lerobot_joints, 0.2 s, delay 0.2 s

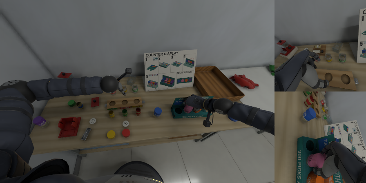R joints 70 65 -99 106 56 -25 -11, 534 -272 79, 34 -19 -92, 48 87 0, 27, tips 15 18 124, 15 74 125, 6 45 63, -10 43 56, -22 42 51. L joints 72 48 -87 120 33 -87 124, 537 174 176, 22 -28 -93, -75 -67 2, 47, tips 15 -4 124, 15 -89 125, 6 -43 74, -10 -40 66, -22 -39 59. Torso joints 749. Base. Camera 127 11 657, 64 10 -76, 15 -99 0
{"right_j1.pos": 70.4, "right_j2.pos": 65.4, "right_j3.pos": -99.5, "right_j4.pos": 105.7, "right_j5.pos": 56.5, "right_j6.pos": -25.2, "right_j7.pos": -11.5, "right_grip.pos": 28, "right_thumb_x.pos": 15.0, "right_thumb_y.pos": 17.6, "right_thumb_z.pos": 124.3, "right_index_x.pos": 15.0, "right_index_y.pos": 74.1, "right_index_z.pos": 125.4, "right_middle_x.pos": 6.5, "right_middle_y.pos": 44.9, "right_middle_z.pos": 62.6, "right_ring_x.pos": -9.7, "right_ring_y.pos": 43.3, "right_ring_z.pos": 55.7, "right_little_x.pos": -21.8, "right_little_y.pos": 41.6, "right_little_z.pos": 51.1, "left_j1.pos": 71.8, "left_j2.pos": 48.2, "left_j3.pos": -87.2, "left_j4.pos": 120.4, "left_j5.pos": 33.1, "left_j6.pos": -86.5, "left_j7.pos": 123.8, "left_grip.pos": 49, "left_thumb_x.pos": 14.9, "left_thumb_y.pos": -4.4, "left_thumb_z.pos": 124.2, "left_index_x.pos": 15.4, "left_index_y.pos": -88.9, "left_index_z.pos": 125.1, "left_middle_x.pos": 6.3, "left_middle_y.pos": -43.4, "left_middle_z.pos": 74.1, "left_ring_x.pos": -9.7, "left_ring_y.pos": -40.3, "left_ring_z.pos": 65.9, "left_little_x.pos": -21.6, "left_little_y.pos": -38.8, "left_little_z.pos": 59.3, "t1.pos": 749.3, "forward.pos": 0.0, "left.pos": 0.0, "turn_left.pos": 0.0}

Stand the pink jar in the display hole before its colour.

{"right_j1.pos": 69.2, "right_j2.pos": 64.9, "right_j3.pos": -99.4, "right_j4.pos": 104.8, "right_j5.pos": 55.2, "right_j6.pos": -24.3, "right_j7.pos": -10.8, "right_grip.pos": 13, "right_thumb_x.pos": 15.5, "right_thumb_y.pos": 29.8, "right_thumb_z.pos": 123.3, "right_index_x.pos": 16.9, "right_index_y.pos": 62.0, "right_index_z.pos": 123.5, "right_middle_x.pos": 6.5, "right_middle_y.pos": 44.7, "right_middle_z.pos": 62.7, "right_ring_x.pos": -9.8, "right_ring_y.pos": 43.5, "right_ring_z.pos": 55.5, "right_little_x.pos": -21.1, "right_little_y.pos": 40.8, "right_little_z.pos": 52.0, "left_j1.pos": 71.8, "left_j2.pos": 48.2, "left_j3.pos": -87.2, "left_j4.pos": 120.4, "left_j5.pos": 33.1, "left_j6.pos": -86.5, "left_j7.pos": 123.8, "left_grip.pos": 49, "left_thumb_x.pos": 15.1, "left_thumb_y.pos": -4.1, "left_thumb_z.pos": 124.1, "left_index_x.pos": 15.4, "left_index_y.pos": -89.1, "left_index_z.pos": 125.1, "left_middle_x.pos": 6.3, "left_middle_y.pos": -43.4, "left_middle_z.pos": 74.2, "left_ring_x.pos": -9.7, "left_ring_y.pos": -40.2, "left_ring_z.pos": 65.5, "left_little_x.pos": -21.5, "left_little_y.pos": -38.8, "left_little_z.pos": 59.3, "t1.pos": 749.3, "forward.pos": 0.0, "left.pos": 0.0, "turn_left.pos": 0.0}
